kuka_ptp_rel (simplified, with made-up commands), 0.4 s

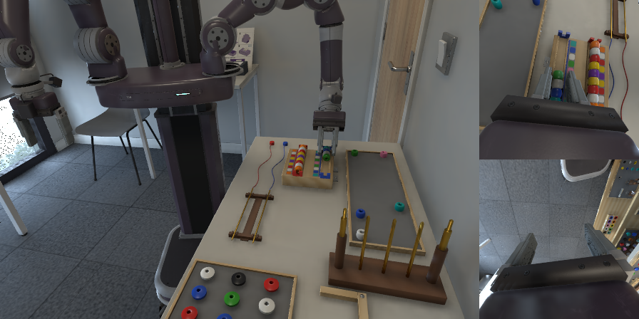R joints 17 2 35 119 0 23 -17, 316 -265 204, 0 0 -100, 0 100 0, 94. L joints 91 53 26 97 70 46 6, 207 497 65, 68 -17 -71, -24 -97 0, 30. Torso joints 776. Base. Camera 1039 289 519, -87 -6 -49, -3 100 -8

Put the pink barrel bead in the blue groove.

R: PTP_REL {A1 -0.09, A2 -0.06, A3 -0.02, A4 0.05, A5 -0.05, A6 0.03, A7 0.14}
L: PTP_REL {A1 -8.19, A2 -8.47, A3 -7.18, A4 6.16, A5 -13.76, A6 -13.53, A7 20.86}
